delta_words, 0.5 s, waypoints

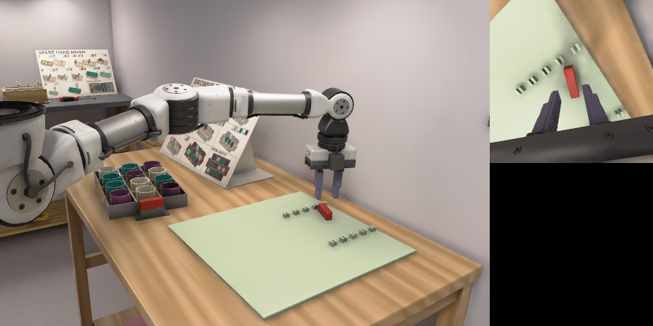R 212 399 950, 0 100 1, 98 0 19, 33. Base. Camera 467, 1 32 95, 100 -3 0

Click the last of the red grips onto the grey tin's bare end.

R right 1 down 41 near 2 tipaway 0 close 25 B500500500
